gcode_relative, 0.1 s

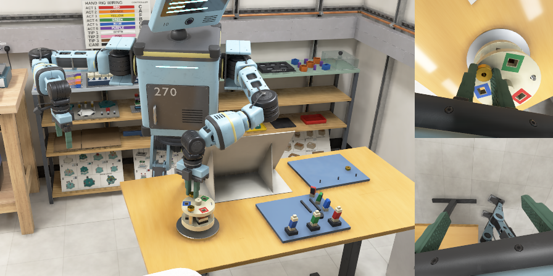R 304 -431 225, 0 -1 -100, -81 -58 1, 110. L 499 92 125, 1 0 -100, 53 85 0, 22. Base. Camera 1931 187 1074, -89 -3 -45, -4 100 2

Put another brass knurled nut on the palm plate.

T2 G91 G1 X0.0 Y0.0 Z0.0 A0.1 B0.0 C-1.8 S37.5
